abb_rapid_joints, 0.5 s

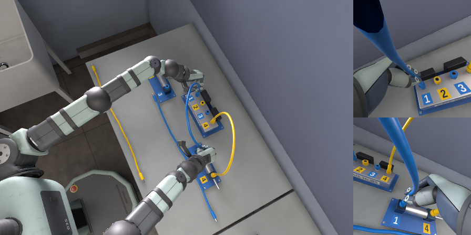R joints 128 -14 15 79 6 -3 38, 650 9 110, 10 41 -91, 97 -23 0, 2, tips 13 29 105, 20 41 105, 5 46 107, -8 34 55. L joints 99 9 -28 21 -41 -22 55, 755 252 109, 11 -40 -91, -97 -25 -1, 0, tips 14 -31 106, 22 -41 105, 6 -43 105, -8 -34 53. Torso joints 658. Base. Camera 447 -77 1009, 17 26 -95, 91 -42 5
T_ROB_R: MoveAbsJ [127.9,-13.7,14.9,79.2,5.5,-3.4,37.8], vmax, fine, tool0;
T_ROB_R: g_MoveTo 2.2;
T_ROB_R: Set_thumb [13.1,29.0,105.4];
T_ROB_R: Set_index [19.7,41.4,105.3];
T_ROB_R: Set_middle [5.4,46.2,106.7];
T_ROB_R: Set_ring [-8.2,33.8,54.7];
T_ROB_L: MoveAbsJ [99.1,9.0,-27.9,21.5,-40.5,-22.1,54.9], vmax, fine, tool0;
T_ROB_L: g_MoveTo 0.0;
T_ROB_L: Set_thumb [13.6,-30.8,105.6];
T_ROB_L: Set_index [22.0,-41.0,105.2];
T_ROB_L: Set_middle [6.0,-42.8,105.4];
T_ROB_L: Set_ring [-8.1,-33.7,52.7];
Set_torso [657.8];
Set_base [0.0,0.0,0.0];

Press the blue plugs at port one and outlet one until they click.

T_ROB_R: MoveAbsJ [124.4,-13.8,14.1,77.9,5.5,-1.9,37.4], vmax, fine, tool0;
T_ROB_R: g_MoveTo 0.0;
T_ROB_R: Set_thumb [13.1,41.1,102.0];
T_ROB_R: Set_index [19.8,39.4,105.0];
T_ROB_R: Set_middle [5.0,39.8,104.1];
T_ROB_R: Set_ring [-8.2,33.8,53.1];
T_ROB_L: MoveAbsJ [93.2,11.3,-18.5,14.8,-35.2,-27.8,48.6], vmax, fine, tool0;
T_ROB_L: Set_thumb [16.3,-63.7,89.9];
T_ROB_L: Set_index [14.6,-26.2,98.6];
T_ROB_L: Set_middle [3.6,-30.7,98.8];
T_ROB_L: Set_ring [-8.1,-33.7,48.8];
Set_torso [656.8];
Set_base [0.0,0.2,0.0];
